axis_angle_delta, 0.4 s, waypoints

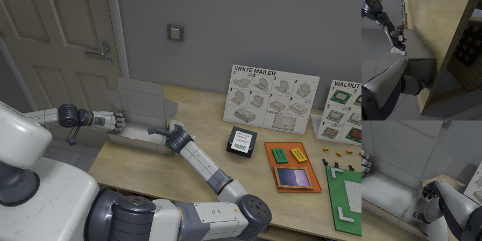R 554 -165 36, 17 32 -93, 98 5 20, 54, tips 15 13 124, 20 83 126, 4 81 126, -12 82 122, -27 84 109. L 573 79 24, 72 -8 -69, 9 100 -3, 3, tips 15 -45 122, 22 -63 125, 4 -63 125, -12 -63 121, -28 -64 109. Base. Camera -140 -375 894, 67 15 -72, 24 -97 2

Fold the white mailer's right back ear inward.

right position: 0.2 4.8 -0.3; rotation: -0.72 -0.26 -0.64 17.7; gripper: 5.3; thumb: 0.0 0.0 0.0; index: 0.1 -0.3 -0.1; middle: 0.0 -0.1 0.0; ring: 0.0 0.0 0.0; little: 0.0 0.0 0.0
left position: 0.2 0.4 -1.4; rotation: 0.57 -0.82 0.03 1.5; gripper: 0.0; thumb: 0.2 -0.9 -0.3; index: 0.0 0.7 -0.2; middle: 0.0 0.3 -0.1; ring: 0.0 0.1 -0.1; little: 0.1 0.0 0.0
base: 0.0 0.0 0.0
